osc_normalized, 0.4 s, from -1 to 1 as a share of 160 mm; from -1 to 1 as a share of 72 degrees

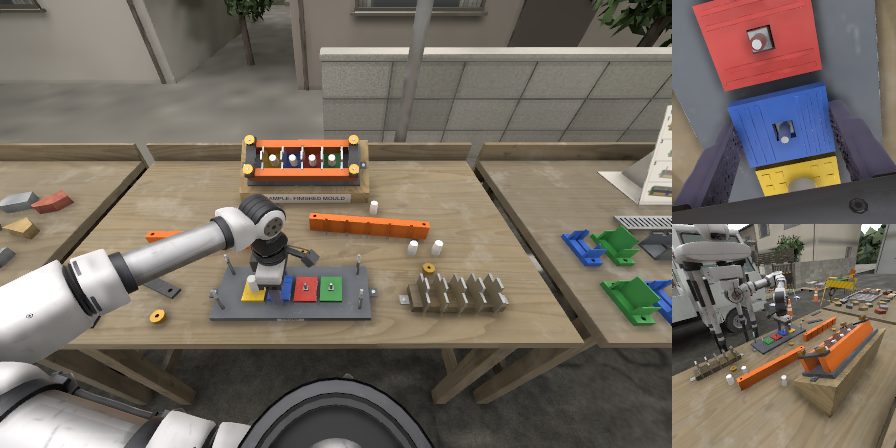R 585 131 32, 0 0 -100, -100 1 0, 63. Base. Head 0 45. Camera 251 0 573, 71 0 -71, 0 -100 0

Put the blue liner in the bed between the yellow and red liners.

[0.000, 0.000, -0.027, 0.000, 0.000, 0.000, -0.06, 0.000, 0.000, 0.000, 0.000, 0.000]
